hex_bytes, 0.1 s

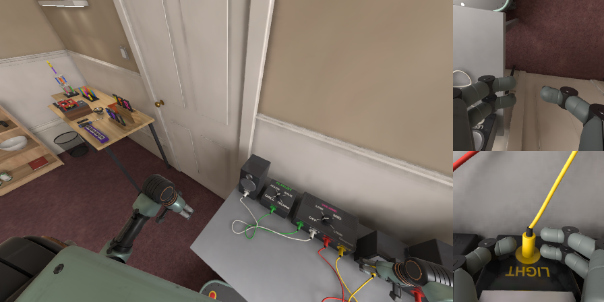R 590 780 92, 8 99 14, -87 0 49, 27, tips 0 -23 131, 12 22 131, -12 21 131. L -190 639 286, 8 99 15, -87 0 50, 27, tips 0 22 130, 12 -22 131, -12 -22 130. Base. Camera 815, 0 70 71, 100 0 0

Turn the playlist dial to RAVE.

81C8267AC800800800C50800800800800800800800813804800800800800800800C9E800800800800800800800800800800800800
